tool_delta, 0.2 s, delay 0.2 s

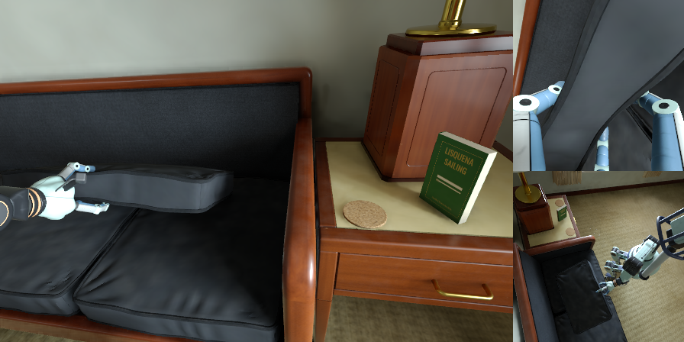R -458 357 543, 9 47 88, -6 88 -47, 86, tips 0 -57 147, 35 31 145, -39 32 145. Camera 966, -4 52 85, 100 8 0

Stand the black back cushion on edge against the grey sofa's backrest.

R535421491491503501485t500532494i477476492m529474491
